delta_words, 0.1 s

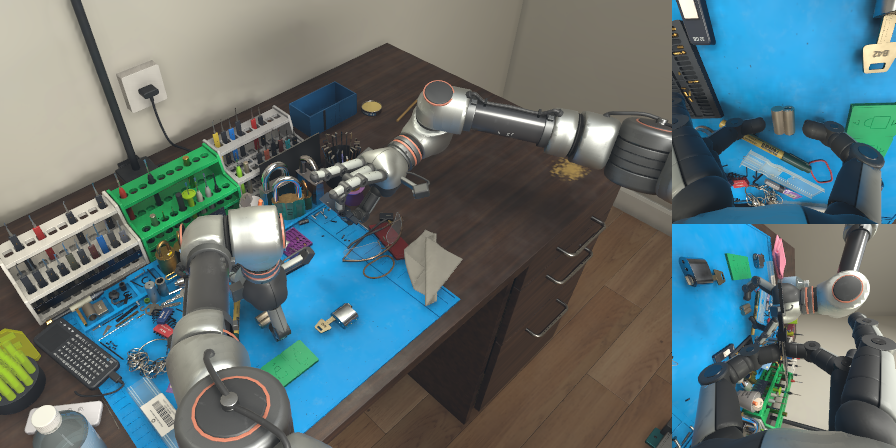R -12 643 664, -72 26 -64, -19 -97 -18, 2, tips 0 -13 128, 23 78 145, 0 7 131, -23 85 143. L -139 791 562, -6 99 10, 52 12 -84, 39, tips 0 29 129, 23 -103 129, 0 -27 130, -23 -103 129. Base. Camera 1555, -2 71 70, 100 2 0

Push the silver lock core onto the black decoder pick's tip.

R right 0 tipaway 0 close 2t500506497i500501500m500485489r500504497 L left 1 down 8 tipaway 0 close 1t500500500i500500499m500500501r500500500
